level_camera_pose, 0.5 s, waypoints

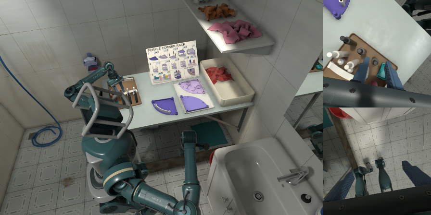R 78 983 517, 0 100 0, 20 0 -98, 110. L -361 1021 1100, 24 93 -26, -75 1 -66, 35. Base. Camera 1165, -4 74 67, 100 6 0
R519746379500600500520500402110 L410755525524593474425501434035 B500500500

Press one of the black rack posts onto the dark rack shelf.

R519746379501600500520500402110 L410763525523594474425500433035
